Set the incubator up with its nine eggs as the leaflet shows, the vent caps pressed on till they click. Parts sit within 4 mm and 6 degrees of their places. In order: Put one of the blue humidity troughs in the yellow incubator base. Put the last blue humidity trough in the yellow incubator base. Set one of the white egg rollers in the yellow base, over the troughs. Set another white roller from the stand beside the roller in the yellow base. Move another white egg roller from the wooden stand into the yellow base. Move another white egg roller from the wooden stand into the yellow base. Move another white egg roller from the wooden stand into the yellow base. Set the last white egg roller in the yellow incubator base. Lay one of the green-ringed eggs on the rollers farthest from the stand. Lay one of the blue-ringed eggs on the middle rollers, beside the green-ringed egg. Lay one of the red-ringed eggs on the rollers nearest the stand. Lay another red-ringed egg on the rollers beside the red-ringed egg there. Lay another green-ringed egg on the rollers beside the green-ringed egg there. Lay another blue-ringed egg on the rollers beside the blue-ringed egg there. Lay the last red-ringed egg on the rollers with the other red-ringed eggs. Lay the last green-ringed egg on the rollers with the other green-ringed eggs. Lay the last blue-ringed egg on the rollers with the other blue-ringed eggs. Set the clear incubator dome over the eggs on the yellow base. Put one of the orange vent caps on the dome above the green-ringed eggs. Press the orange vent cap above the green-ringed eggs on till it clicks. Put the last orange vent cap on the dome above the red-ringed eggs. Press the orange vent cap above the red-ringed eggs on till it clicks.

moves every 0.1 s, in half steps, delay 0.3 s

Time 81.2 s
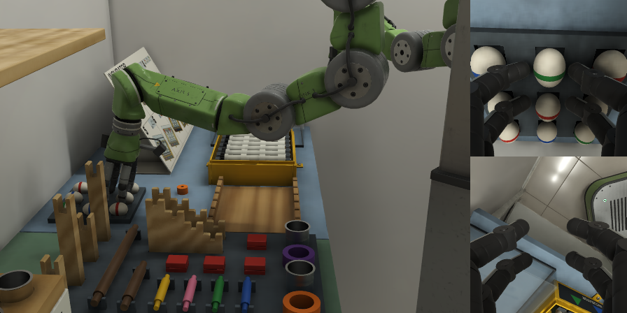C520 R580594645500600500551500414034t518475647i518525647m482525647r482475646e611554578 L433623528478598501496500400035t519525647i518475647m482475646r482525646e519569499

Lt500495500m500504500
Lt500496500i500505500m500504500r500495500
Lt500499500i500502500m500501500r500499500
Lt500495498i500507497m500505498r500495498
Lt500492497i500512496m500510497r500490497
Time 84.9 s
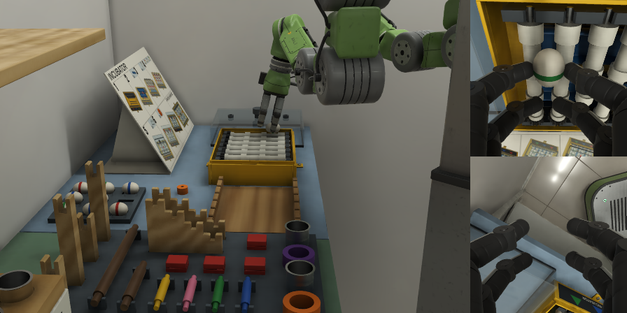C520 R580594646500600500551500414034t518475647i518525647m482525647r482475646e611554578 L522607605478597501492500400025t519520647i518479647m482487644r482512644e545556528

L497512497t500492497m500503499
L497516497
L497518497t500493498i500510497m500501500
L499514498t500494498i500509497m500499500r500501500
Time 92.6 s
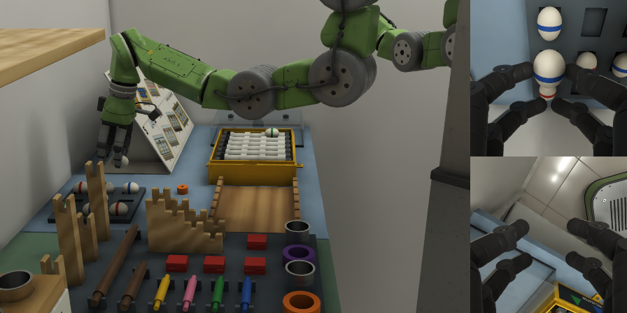C520 R580594645500600500551500414034t518475647i518525647m482525647r482475646e611554578 L432606543476597502495501400025t519521646i518480646m482491643r482511643e514561506

L615494558
L613494557
L613494557501502498500
L613496557t500491497i500513496m500502500r500498500
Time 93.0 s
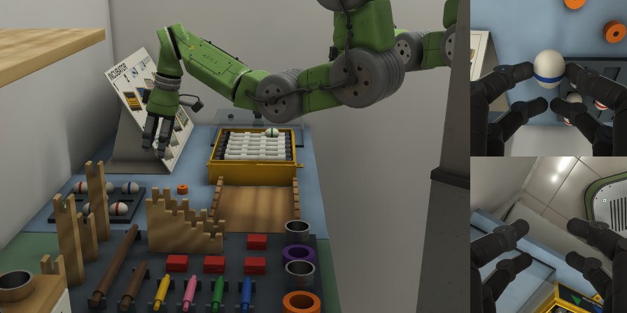C520 R580594645500600500551500414034t518475647i518525647m482525647r482475646e611554578 L455605555477597501494500400025t519521646i518480646m482492643r482510643e528563506

L613496557t500490497m500502499r500498499
L613494557i500514495e527496508
L613494555501502498500t500491497i500513496
L613494557
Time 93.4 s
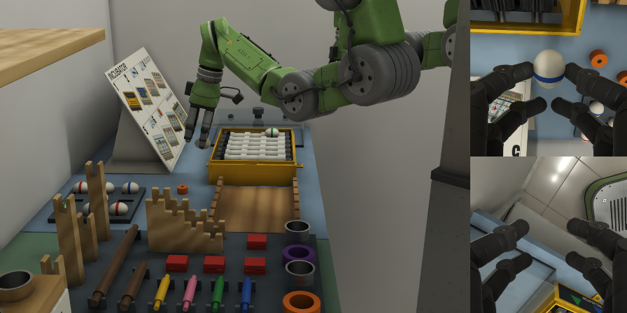C520 R580594646500600500551500414034t518475647i518525647m482525647r482475646e611554578 L479603567477597502493500400025t519520646i518480646m482491643r482510643e537562505

L613498557i500512496m500499501r500501501
L607504554t500492497m500498501r500502501
L582518540
L554528524t500492498
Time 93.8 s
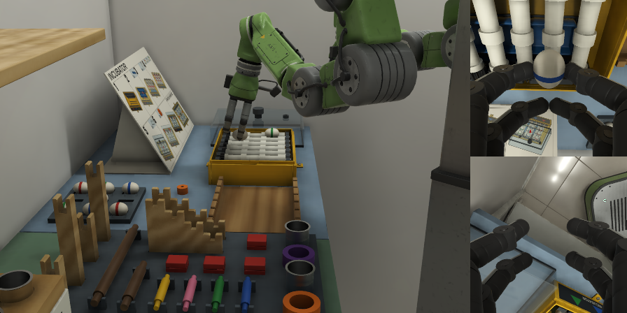C520 R580594646500600500551500414034t518475647i518525647m482525647r482475646e611554579 L502602578476597502492500400025t519520646i518480646m482493642r482509642e543560507

L526520510
hold
L501500498
Li500511496
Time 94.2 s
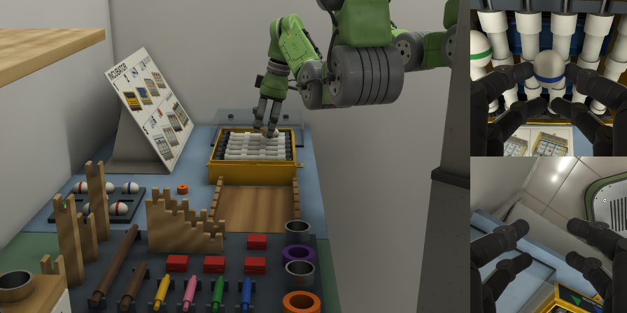C520 R581594646500600500551500414034t518475647i518525647m482525647r482475646e611554578 L519605587477597501492500400025t519520646i518480646m482491643r482510643e546559511

Lt500493498i500510497m500498501r500502501
Li500509497
L501502498t500494498m500497501r500503501
L499510498i500508498
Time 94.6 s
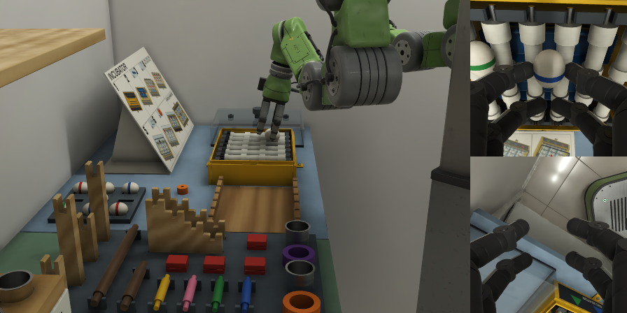C520 R580594646500600500551500414034t518475647i518525647m482525647r482475646e611554578 L520606587477597502492500400025t519521647i518480646m482491643r482510643e546560511

L497518497
L499520498t500493498i500509498m500501500r500499500
L501516498i500510497
L501508498t500493497i500511496
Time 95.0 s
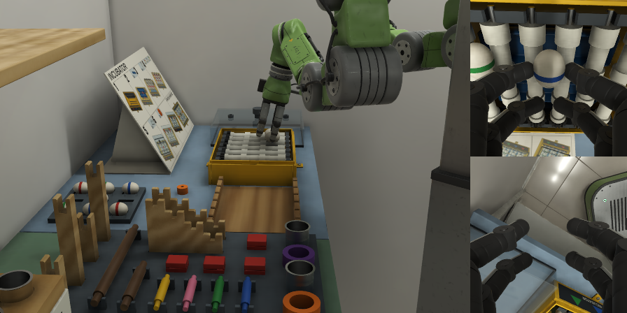C520 R580594646500600500551500414034t518475647i518525647m482525647r482475646e611554578 L520608587477597502492500400025t519521647i518479647m482488644r482513644e546560511

Li500510497
Lt500493498i500509497r500501500
Lt500492498i500510497r500499500
Lt500496499i500505499
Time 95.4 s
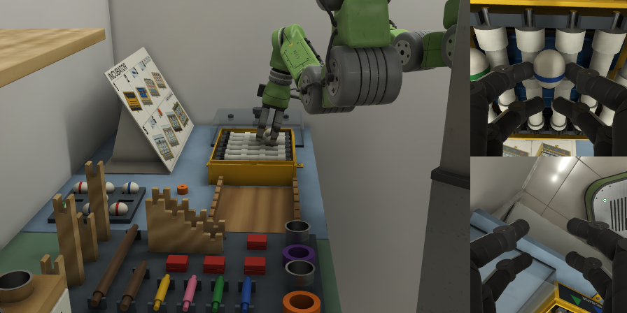C520 R580594646500600500551500414034t518475647i518525647m482525647r482475646e611554578 L520611587477597502492500400025t519521647i518480646m482489644r482512644e546561511

Lt500500499i500500501r500499500
Lt500501500i500499500m500499500r500501500
Lt500501500i500498500m500498500r500503500
Lt500502500i500498499m500497500r500504500
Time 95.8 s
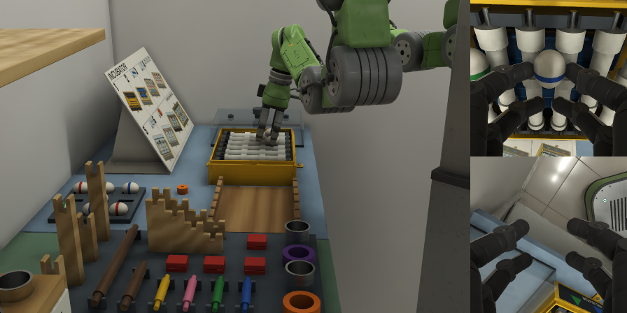C520 R580594646500600500551500414034t518475647i518525647m482525647r482475646e611554579 L520611587477597502492500400026t519521647i518480646m482490644r482512644e546561511

Lt500503500i500497500m500496500r500504500
Lt500504500i500496500m500496500r500504500
Lt500501500i500496500
Li500498500m500492501r500506501
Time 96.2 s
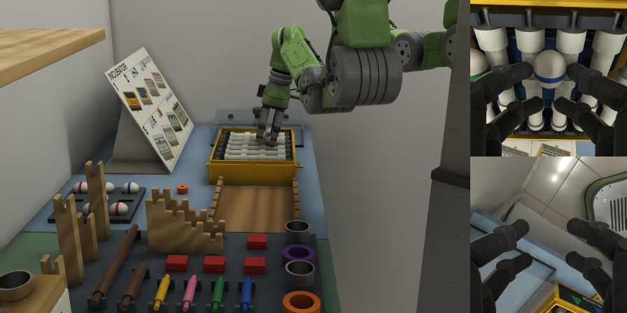C520 R580594646500600500551500414034t518475647i518525647m482525647r482475646e611554579 L520611587478597502492500400030t519524647i518477646m482487644r482514644e546561511

Lm500492502r500507502
L501492498i500501500m500492502
L501478498r500504502
L482470489m500497501
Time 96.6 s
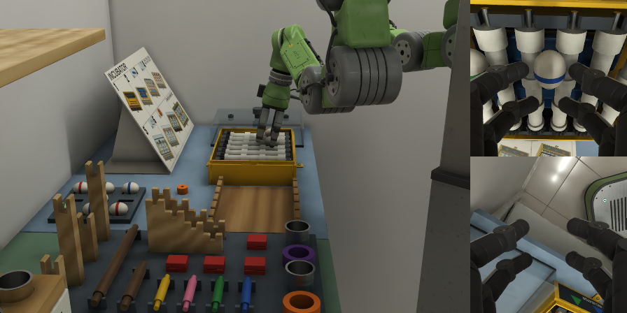C520 R580594646500600500551500414034t518475647i518525647m482525647r482475646e611554578 L520611587477597502492500400036t519526647i518474646m482481644r482519644e546561511

L449468473r500502501
L416476459r500501500
L395494451499500502500
L386506447501498504500
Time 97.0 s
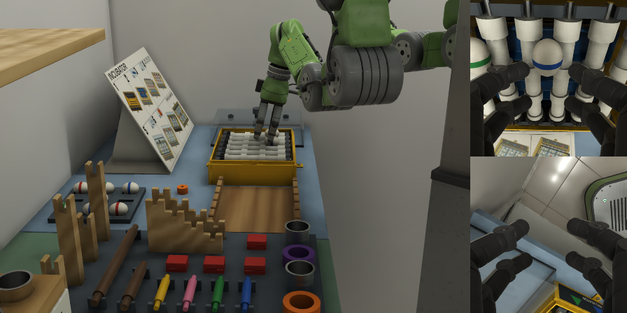C520 R581594646500600500551500414034t518475647i518525647m482525647r482475646e611554578 L517607586477597502492500400035t519525647i518475646m482475646r482525647e546560511

L384510446500498506500
L384510446500498508500
L384508448499498510500
L383510450501498511500
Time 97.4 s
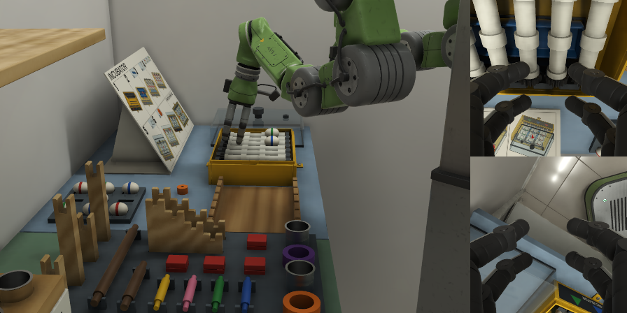C520 R580594646500600500551500414034t518475647i518525647m482525647r482475646e611554579 L495606577477597502493501400035t519525647i518475646m482475646r482525647e542561507

L383510452501498511500
L383510452499498510500
L383510452500498506500
L383510452
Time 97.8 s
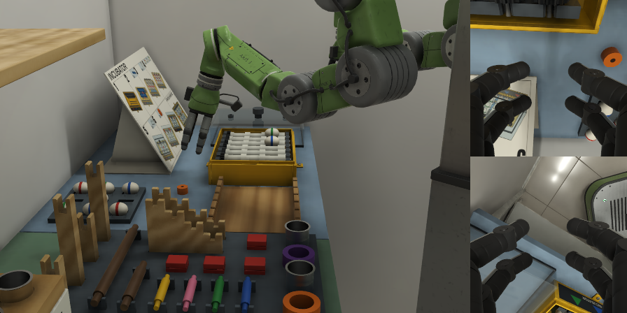C520 R580594646500600500551500414034t518475647i518525647m482525647r482475646e611554578 L471608567471596502494500400035t519525647i518475646m482475646r482525647e536564506

L381510451
L380512453
L382514454
L382514454
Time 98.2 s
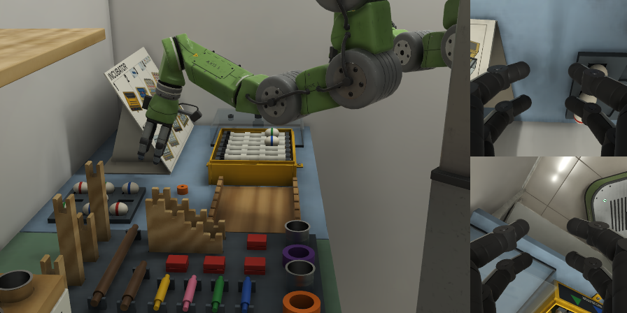C520 R580594646500600500551500414034t518475647i518525647m482525647r482475646e611554578 L446610557469595502495500400035t519525647i518475646m482475646r482525647e526564508

L382514454
L395512460
L421510469
L451504482
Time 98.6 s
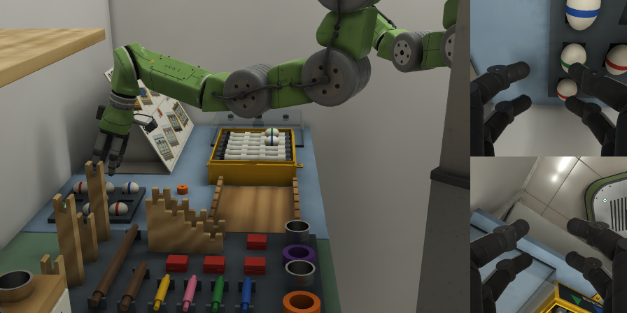C520 R580594645500600500551500414034t518475647i518525647m482525647r482475646e611554578 L421614548469595502495500400035t519525647i518475646m482475646r482525647e510561510

Re499498502 Le483502501
L498496499
L504498501499500502500
hold
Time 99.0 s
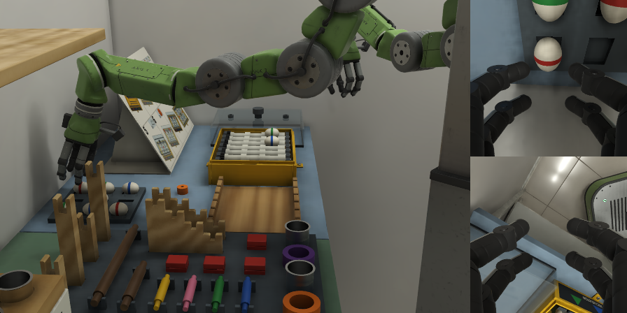C520 R580594645500600500551500414034t518475647i518525647m482525647r482475646e611554578 L405616542469595502495500400035t519525647i518475646m482475646r482525647e497555510

hold
hold
L502516501
L501530502502498501500
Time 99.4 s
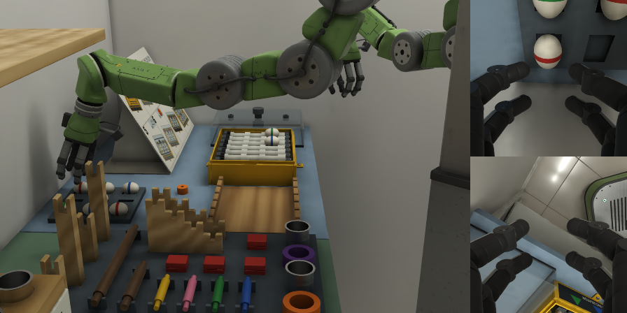C520 R580594645500600500551500414034t518475647i518525647m482525647r482475646e611554578 L405616543468595502495500400035t519525647i518475646m482475646r482525647e496556510

L502534501
L502524501
L502514499
hold
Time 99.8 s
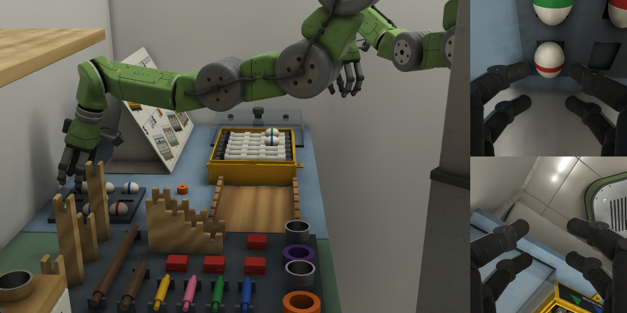C520 R580594645500600500551500414034t518475647i518525647m482525647r482475646e611554578 L405620543468595502496501400035t519525647i518475646m482475646r482525647e496557510

hold
hold
Lt500495500i500504500m500505500r500495500
hold
Lt500495500i500504500m500505500r500495500
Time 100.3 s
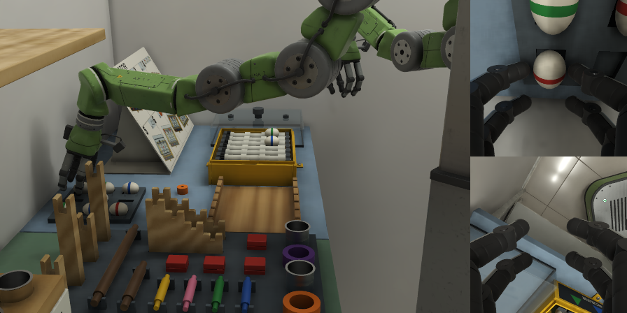C520 R580594645500600500551500414034t518475647i518525647m482525647r482475646e611554578 L405623543468595502496501400035t519525647i518475646m482475646r482525647e496558510

Lt500499500i500504500m500503500r500496500
Lt500497499i500505499m500504499r500496499
Lt500493498i500509497m500508497r500492497
Lt500490496i500513495m500511495r500489495
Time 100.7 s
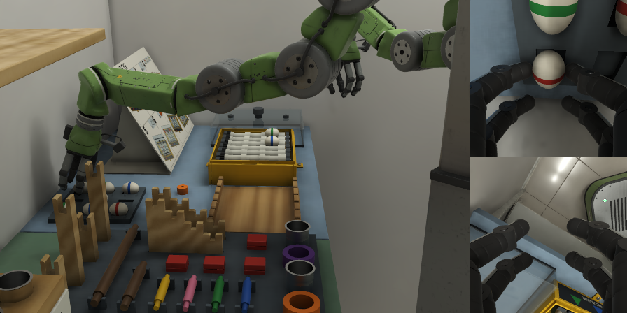C520 R580594645500600500551500414034t518475647i518525647m482525647r482475646e611554578 L405623543468595502496501400028t519521647i518477647m482479646r482521647e496558510

Lm500509497
L502486501t500489497i500514496m500506498r500493498
L502462501t500490497r500497500
L520438504
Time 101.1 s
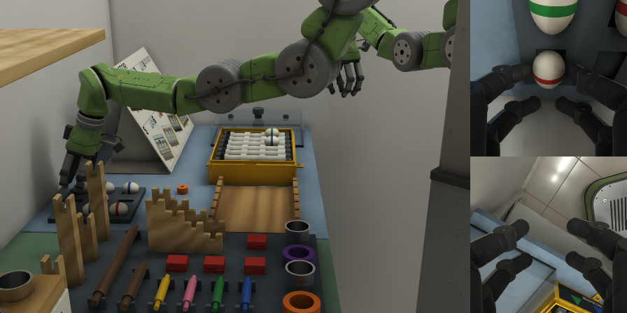C520 R580594645500600500551500414034t518475647i518525647m482525647r482475646e611554578 L405623543468595502496501400025t519520646i518479646m482487644r482513644e496558510

L549424510t500491497i500513496r500500501
L582434517t500492498i500511497m500498501r500502501
L605456524498502499500t500494498i500510497m500497502r500503501
L621480528i500508498m500496502r500504501
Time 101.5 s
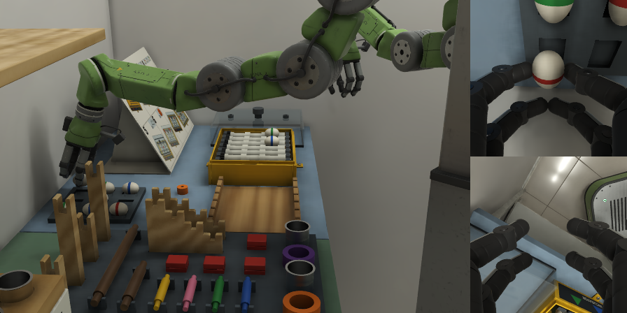C520 R580594645500600500551500414034t518475647i518525647m482525647r482475646e611554578 L406616544467594502496501400025t519520646i518479646m482492642r482507642e498557510

L623490529t500495498i500507498m500495502r500505501
L623494527i500506498r500504501
L623494527501502498500t500496499
L623494529t500493498i500510497m500502499r500498500
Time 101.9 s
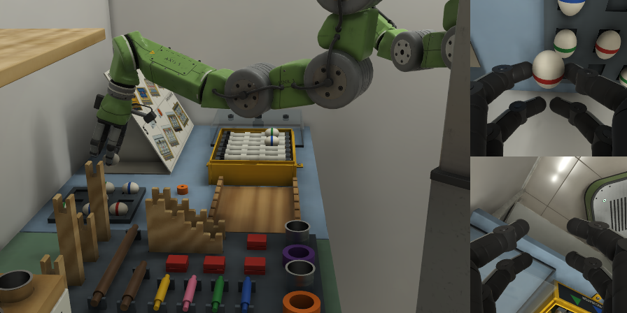C520 R580594645500600500551500414034t518475647i518525647m482525647r482475646e611554578 L426606548467594502495501400025t519520647i518479646m482490644r482510644e513561508

L623494529t500492497i500513496m500505498r500495498
L623494527499502498500t500491497
L623494527t500492497i500512496r500497499
L623494529t500493498i500511497m500501500r500500501
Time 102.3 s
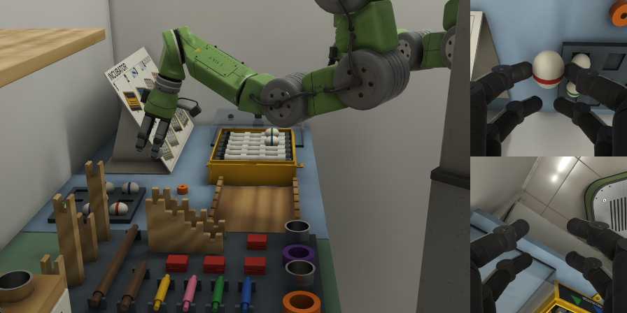C520 R580594645500600500551500414034t518475647i518525647m482525647r482475646e611554578 L452605554467594503494501400026t519520647i518478646m482487645r482513644e530565504

L623494529i500510497m500499501r500501501
L623494529t500494498m500498501r500502501
L623496527501502498500i500508498m500497501r500503501
L621496526t500495499m500497501r500503501
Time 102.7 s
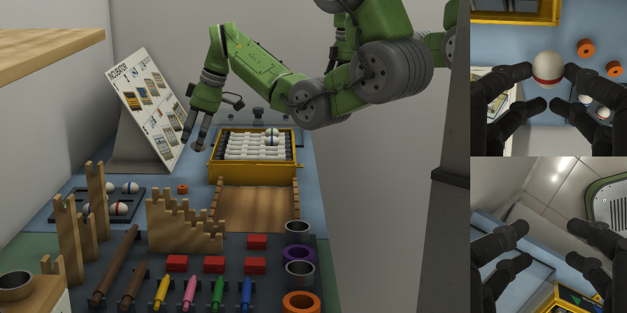C520 R580594646500600500551500414034t518475647i518525647m482525647r482475646e611554578 L477603560467594503493500400025t519520646i518479646m482491643r482509643e542564498

L621500526i500507498m500497501r500503501
L604510523
L573526515
L541526508t500496498i500506498m500498500r500502500
